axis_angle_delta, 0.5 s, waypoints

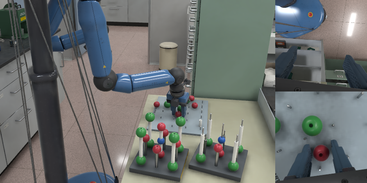R 483 -161 30, 20 20 -96, 71 -70 0, 41. L 196 216 148, 0 0 -100, 54 84 0, 94. Base. Camera -114 -1432 761, 27 87 -41, 96 -29 0

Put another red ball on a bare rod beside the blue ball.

right position: 0.0 0.0 -0.1; gripper: 2.5
left position: 0.0 0.0 0.0
base: 0.0 0.0 0.0
